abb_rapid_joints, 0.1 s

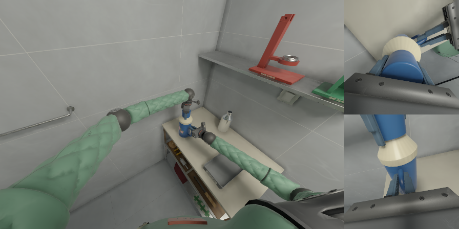R joints 3 44 -28 107 9 -20 -147, 741 -300 169, 87 34 -35, 36 -93 0, 15. L joints 69 -4 -85 61 68 -86 -47, 817 -270 249, 0 1 -100, -92 39 0, 70. Torso joints 931. Base. Camera 138 -20 916, 72 -14 -68, -19 -98 0
T_ROB_R: MoveAbsJ [2.6,44.4,-27.7,107.3,9.2,-19.8,-147.5], vmax, fine, tool0;
T_ROB_R: g_MoveTo 14.5;
T_ROB_L: MoveAbsJ [69.2,-4.0,-85.0,61.3,68.4,-85.7,-47.5], vmax, fine, tool0;
T_ROB_L: g_MoveTo 69.7;
Set_torso [931.0];
Set_base [0.0,0.0,0.0];

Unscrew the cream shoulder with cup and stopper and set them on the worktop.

T_ROB_R: MoveAbsJ [2.8,44.5,-28.0,107.2,9.4,-19.9,-147.5], vmax, fine, tool0;
T_ROB_R: g_MoveTo 0.0;
T_ROB_L: MoveAbsJ [67.2,-4.4,-83.0,60.4,66.0,-85.9,-23.1], vmax, fine, tool0;
T_ROB_L: g_MoveTo 60.9;
Set_torso [929.3];
Set_base [0.2,0.1,0.0];
